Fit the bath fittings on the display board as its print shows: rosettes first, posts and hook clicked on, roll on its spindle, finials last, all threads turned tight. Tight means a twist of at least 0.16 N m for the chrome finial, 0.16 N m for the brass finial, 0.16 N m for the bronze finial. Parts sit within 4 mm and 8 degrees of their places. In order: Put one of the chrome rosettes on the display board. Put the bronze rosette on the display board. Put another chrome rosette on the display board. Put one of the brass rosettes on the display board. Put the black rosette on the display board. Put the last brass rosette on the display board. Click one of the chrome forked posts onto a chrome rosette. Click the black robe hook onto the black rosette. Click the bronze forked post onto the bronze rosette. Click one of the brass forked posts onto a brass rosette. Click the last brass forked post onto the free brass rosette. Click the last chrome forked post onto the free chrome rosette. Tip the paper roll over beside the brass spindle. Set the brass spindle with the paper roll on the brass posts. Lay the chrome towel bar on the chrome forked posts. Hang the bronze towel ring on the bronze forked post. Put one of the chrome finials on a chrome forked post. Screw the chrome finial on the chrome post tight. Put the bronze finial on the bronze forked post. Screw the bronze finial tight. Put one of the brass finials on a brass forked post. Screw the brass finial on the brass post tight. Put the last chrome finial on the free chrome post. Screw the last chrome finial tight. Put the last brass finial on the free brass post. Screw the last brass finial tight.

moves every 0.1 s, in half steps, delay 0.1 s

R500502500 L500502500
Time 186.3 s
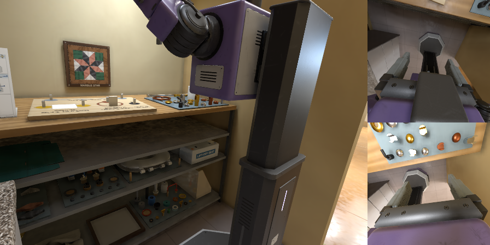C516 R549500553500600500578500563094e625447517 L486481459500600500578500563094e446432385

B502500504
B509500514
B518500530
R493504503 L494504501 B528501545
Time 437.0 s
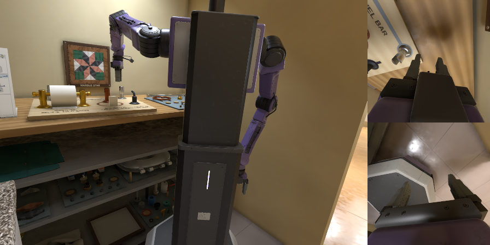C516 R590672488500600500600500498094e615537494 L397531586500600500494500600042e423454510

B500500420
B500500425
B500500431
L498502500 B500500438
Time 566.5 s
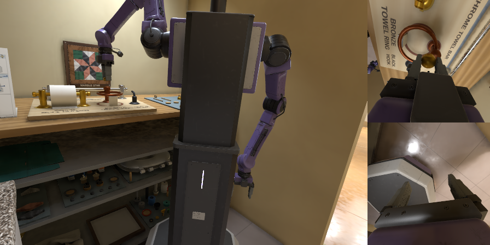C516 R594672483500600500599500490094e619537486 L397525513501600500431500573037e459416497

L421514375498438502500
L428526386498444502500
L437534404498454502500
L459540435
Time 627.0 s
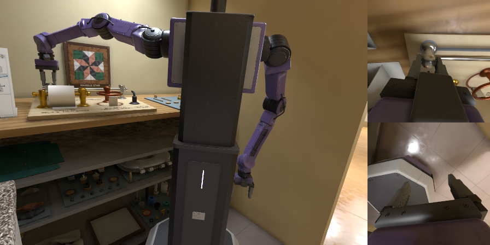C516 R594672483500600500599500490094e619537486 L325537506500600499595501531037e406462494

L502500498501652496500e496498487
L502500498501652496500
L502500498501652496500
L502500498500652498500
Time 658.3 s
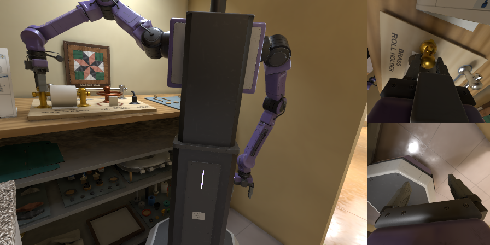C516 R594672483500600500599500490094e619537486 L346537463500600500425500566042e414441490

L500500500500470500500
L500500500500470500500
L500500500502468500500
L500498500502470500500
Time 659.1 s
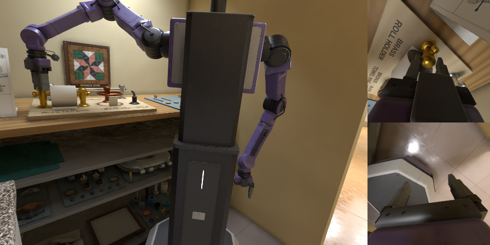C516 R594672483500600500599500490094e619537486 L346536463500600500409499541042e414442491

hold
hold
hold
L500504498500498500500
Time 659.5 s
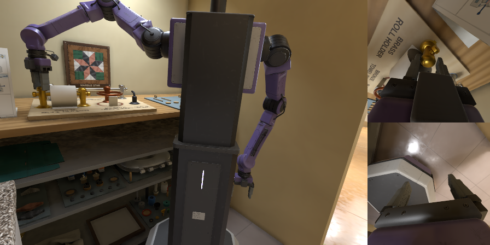C516 R594672483500600500599500490094e619537486 L346536463500600500407499537042e414442491

L501506496500498498460
L501506494500498498460
L501504496500498500490
L501504496500498500490
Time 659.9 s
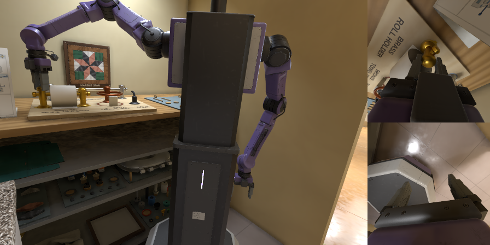C516 R594672483500600500599500490094e619537486 L346536463500600501407500537037e414442491

L501504496500498500490
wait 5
L501504496500506500500
L501504496500544500500e500500500
L501504496500590500500
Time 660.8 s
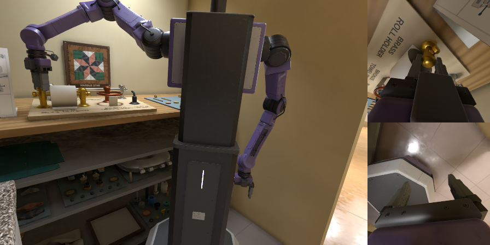C516 R594672483500600500599500490094e619537486 L346536463500600501409500541037e414442491

L503504496500626502500
L503504494500644502500
L503504494500650502500e502490488
L503504492500644500500
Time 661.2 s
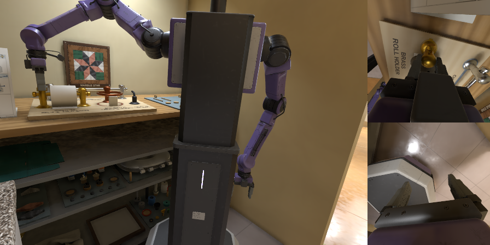C516 R594672483500600500599500490094e619537486 L346536463500600500449500586037e414441489

L501502492500606500500
L499500492500554500510
L499500492500478500504
L499500496500416500500e499512520
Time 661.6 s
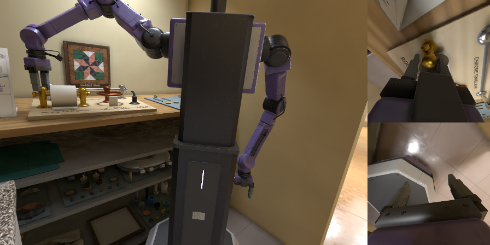C516 R594672483500600500599500490094e619537486 L346536462500600500499500600047e414440487

L500502500500374500500
L501502496498354500500
L501502496500348498500
L501502496500354498500
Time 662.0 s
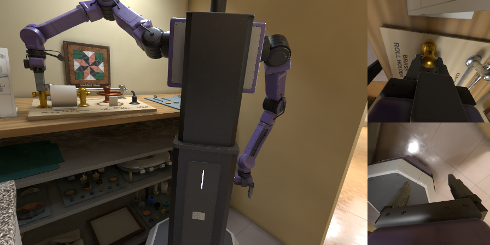C516 R594672483500600500599500490094e619537486 L346536462500600500440500580041e414441490

L500502498500392500500
hold
hold
hold
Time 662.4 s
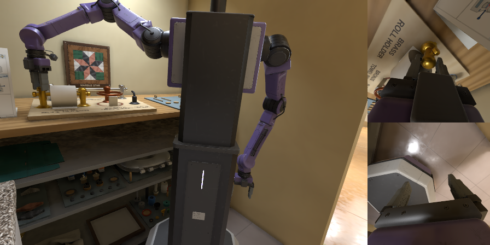C516 R594672483500600500599500490094e619537486 L346536462500600500406500535041e414443493

L500502500
hold
L500504500
L500508500
L500510500500524500460
L500508500500568500500e499500496
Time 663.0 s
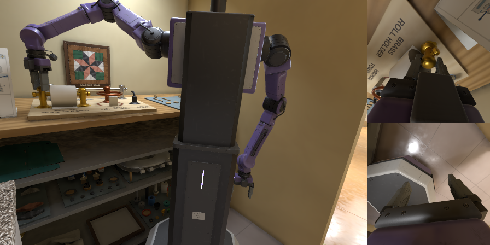C516 R594672483500600500599500490094e619537486 L346536462500600500406499534041e414443493

L500506500500612500500
L502506498500640500500
L504506499500650500500
L505506497500654500500
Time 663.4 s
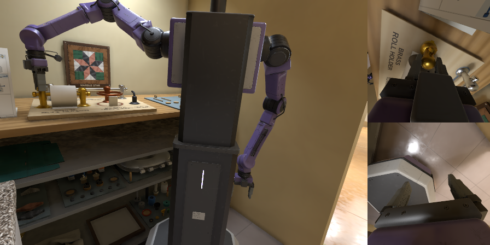C516 R594672483500600500599500490094e619537486 L345537462499600500439499579037e413442490

L507506497500630500500
L507506495500584498500
L507506495500516498510
L507506493498446498503e500510516
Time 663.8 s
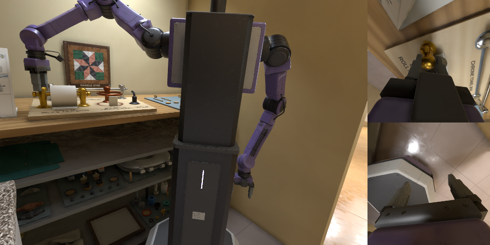C516 R594672483500600500599500490094e619537486 L345537463499600501496499600037e413440488

L503502496500392500500e500516526
L500500500500364500500
L501502496500350498500
L501502496500348498500
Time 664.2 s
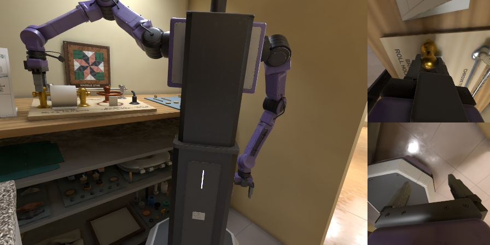C516 R594672483500600500599500490094e619537486 L346537462500600500448500586040e413442491

L501502496500372498500
L500502498498416500500
L500502498498484500460
L500502500500554500500
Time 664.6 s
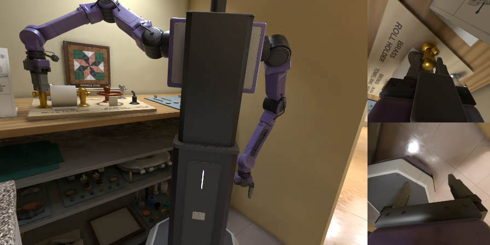C516 R594672483500600500599500490094e619537486 L346537462500600500407500537040e413444493

L502502500500608500500e502490488
L502502498500638500500
L504502499500650500500
L505502497500654500500
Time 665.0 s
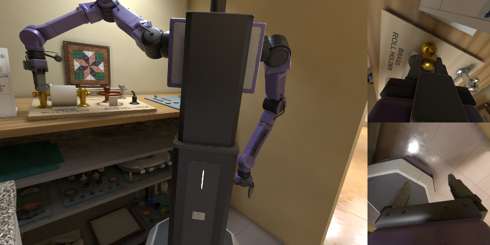C516 R594672483500600500599500490094e619537486 L345537462500600500431500572037e413443491

L507502497500630500500e501486482
L507502495500586500500
L507502495500518498510
L507502493500446498504
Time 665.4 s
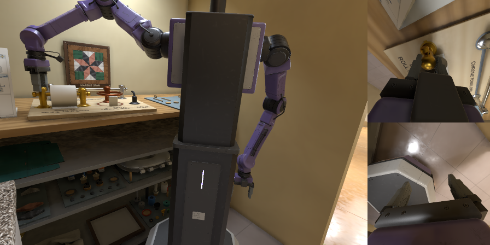C516 R594672483500600500599500490094e619537486 L345537463499600500499500600040e413441488

L503500496500394498500
L501500496498362500500
L499500496498352500500
L501500496500346500500
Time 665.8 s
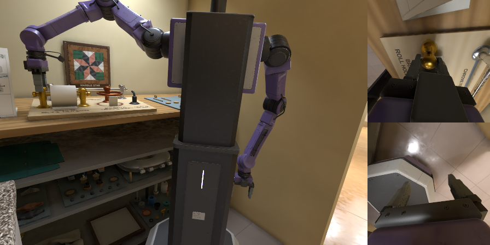C516 R594672483500600500599500490094e619537486 L346537462500600500457500590041e413442490

L500502498500372500500
L500502498500416500500
L500502500500484500460e499506508
L500502500500554500500
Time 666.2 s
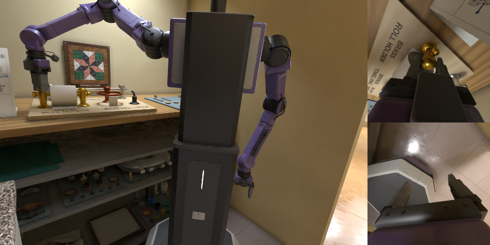C516 R594672483500600500599500490094e619537486 L346537462500600500407500537041e413444493

L502502498500608500500
L504502499500638500500
L504502499500650500500
L507502497500654500500e501484478
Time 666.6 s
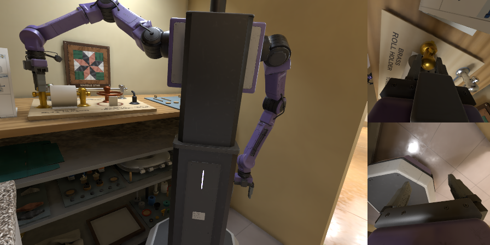C516 R594672483500600500599500490094e619537486 L345537462500600500439500579037e413442491

L507502497500630500500
L507502495500586500500
L509502495500518498510
L509502493500448498503
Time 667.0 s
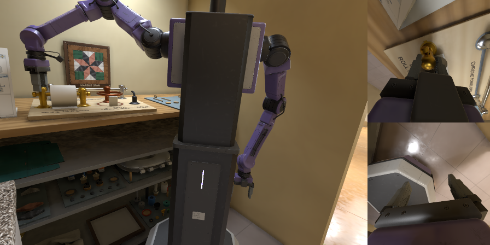C516 R594672483500600500599500490094e619537486 L345537463499600500498500600037e413441489

L507500495500394498500
L501500496500364500500
L499500496500350500500
L499500496500346500500
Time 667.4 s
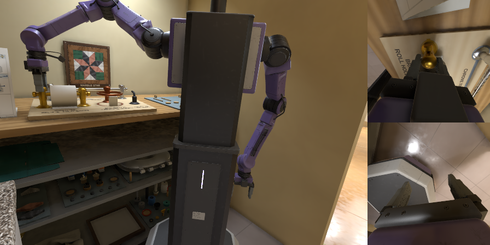C516 R594672483500600500599500490094e619537486 L346537462500600500448500586040e413442491

L501502496500370498500e499518522
L500502498500416498500
L500502498500484500460
L500502500500556500500
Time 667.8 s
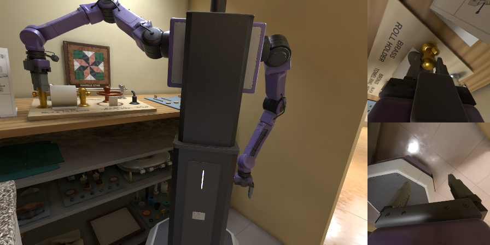C516 R594672483500600500599500490094e619537486 L346537462500600501407500537040e413444493

L502502498500608500500
L502502498500638500500
L504502499500650500500
L505502497500654502500
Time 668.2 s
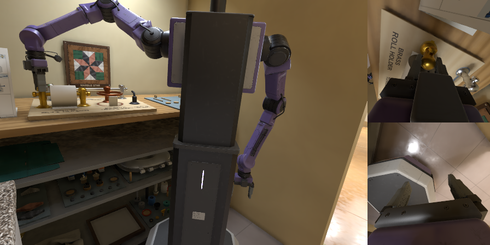C516 R594672483500600500599500490094e619537486 L345537462500600500438500579037e413442491

L507502497500632500500e503486482
L507502495500586500500
L507502495500518498510
L507500493500446498503
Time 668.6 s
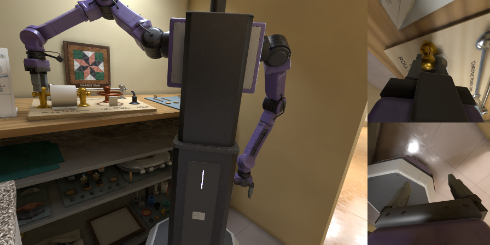C516 R594672483500600500599500490094e619537486 L345537463500600500498500600037e413441489

L505500495500394500500
L500500500500364500500
L499502496498352500500
L499502496500348500500
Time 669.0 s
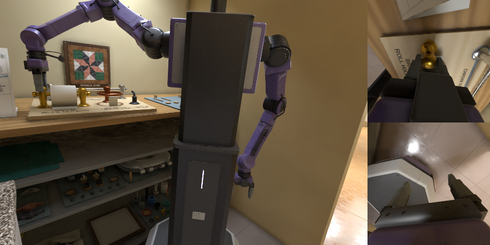C516 R594672483500600500599500490094e619537486 L346537462500600500457500590040e413442490

L501502496500372500500e499516520
L500502498500416500500
L500502498500484500460
L500502500500556500500
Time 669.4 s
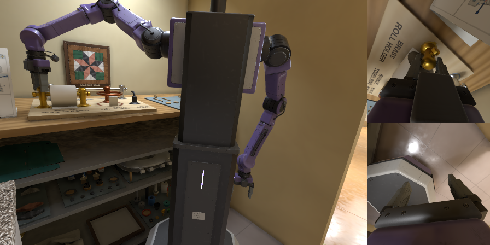C516 R594672483500600500599500490094e619537486 L346537462500600500408500539040e413444493

L502502498500608500500
L502502498500638500500
L504502499500650500500e501484480
L505502497500654500500
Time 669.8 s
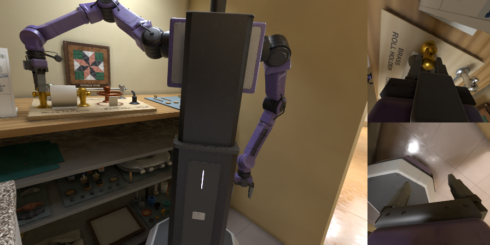C516 R594672483500600500599500490094e619537486 L345537462500600500431500572037e413443492

L507502497500632500500
L507502495500588500500
hold
hold
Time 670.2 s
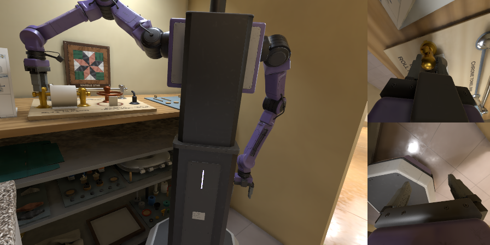C516 R594672483500600500599500490094e619537486 L345537463499600500499500600037e413441488

hold
hold
hold
L505502495500494498510
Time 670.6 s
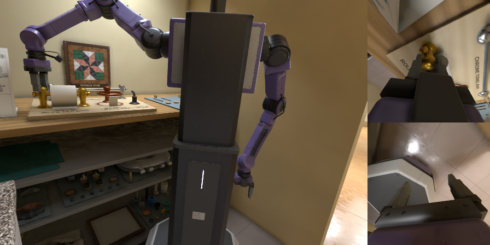C516 R594672483500600500599500490094e619537486 L345537463499600500502500600037e413440488

L505502495500456498503
L500500498500410500500
L500502502500372500500
L499502496498354500500e500520528
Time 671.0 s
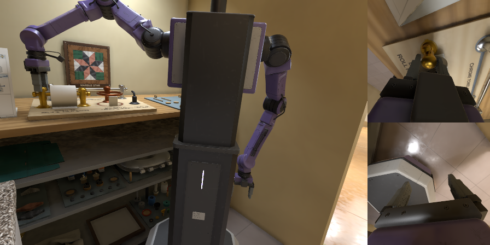C516 R594672483500600500599500490094e619537486 L346537462500600500466500594040e413442490

L498502498500348498500
L500502498500356498500
L500502500500394500500
L500502500500446500460
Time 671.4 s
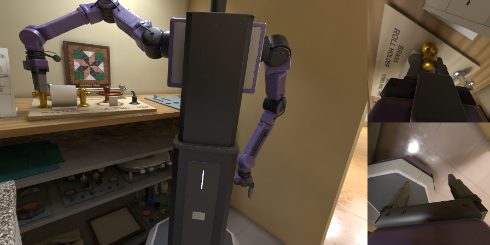C516 R594672483500600500599500490094e619537486 L345537462500600500410500544040e413444493

L500502500500522500500
L500500500500584500500
L500500500500628500500e500488486
L500500500500646500500
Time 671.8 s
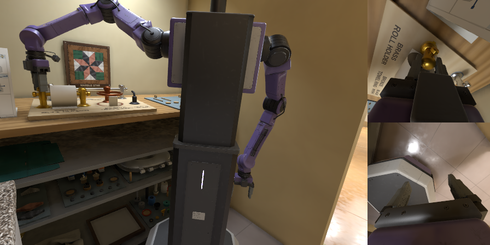C516 R594672483500600500599500490094e619537486 L345537462500600500419500558037e413444493

L502500498500652500500
L502500498500644502500
L505500497502606500500
L505500497500554500510
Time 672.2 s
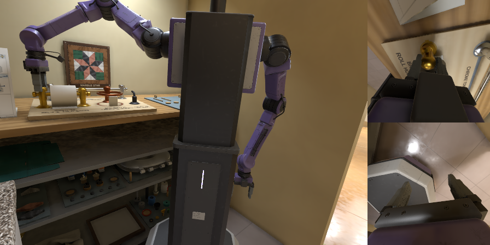C516 R594672483500600500599500490094e619537486 L345537463500600500492500600037e413441489

L505500495500478500503e501504508
L502500498500416500500
L500502500500374500500
L498504498500354500500
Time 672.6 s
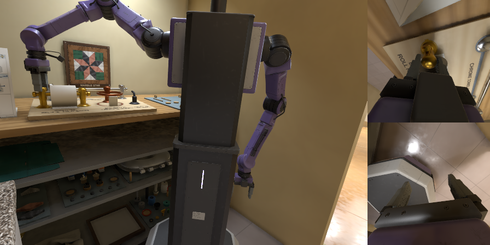C516 R594672483500600500599500490094e619537486 L346537462500600500467500594040e413442490

L498504498500348500500
L500502498500354500500
L500502500500394500500
L500502500500446500460
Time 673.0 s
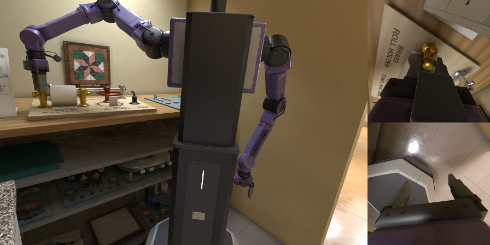C516 R594672483500600500599500490094e619537486 L345537462500600500410500544040e413444493

L500502500500522500500e500502502
L500502500500584500500
L500502500500626500500
L500502500500646500500
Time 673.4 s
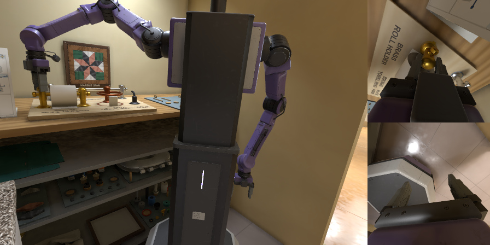C516 R594672483500600500599500490094e619537486 L345537462500600500419500558037e413444493

L502502498500652500500
L502502498500646500500e499486480
L505502497500606500500
L505502497500554500510
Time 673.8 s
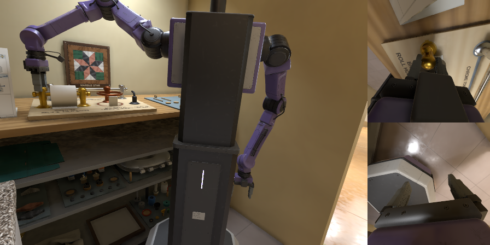C516 R594672483500600500599500490094e619537486 L345537463500600500486500599037e413442490

L505502495500478498504
L503502496500416498500
L500500500500372500500
L498502498500354500500
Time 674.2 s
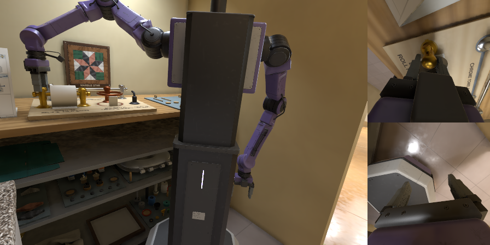C516 R594672483500600500599500490094e619537486 L346537462500600500467500594041e413442490

L500502498500348500500
L500502498500354500500e501518522
L500502500500392500500
L500502500500446500460
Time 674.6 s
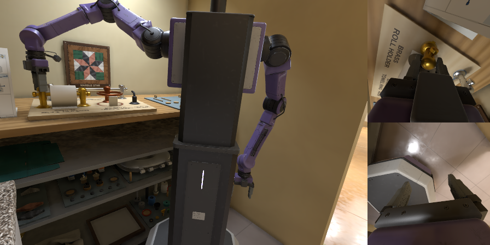C516 R594672483500600500599500490094e619537486 L345537462500600500410500544041e413445493

L500502502500522500500
L500502500500584500500
L500502500500626500500
L500502500500646500500e501484482
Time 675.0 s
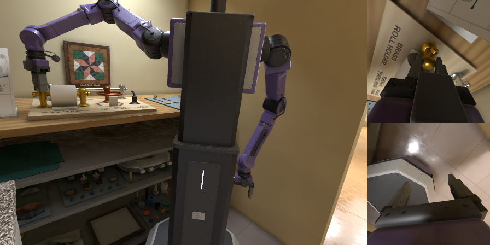C516 R594672483500600500599500490094e619537486 L345537462500600500424500565037e413444492

L502502498500652500500
L502502498500646500500
L505502497500608500500
L505502497500554500510
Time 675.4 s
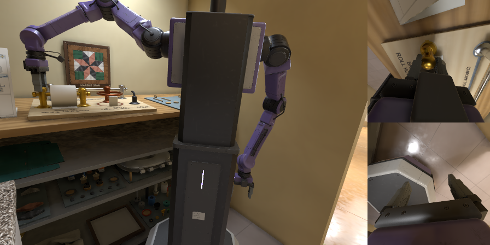C516 R594672483500600500599500490094e619537486 L345537463500600500485500599037e413442490

L505502495500480500504
L503500496500416500500
L500500498500374498500e501516522
L500500498500354498500
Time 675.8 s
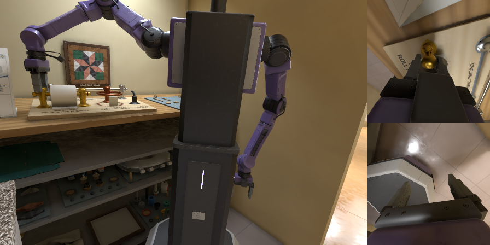C516 R594672483500600500599500490094e619537486 L346537462500600500476500597041e413441489

L500502498500348500500
L500502500500354500500
L500502500500394500500
L500502500500446500460
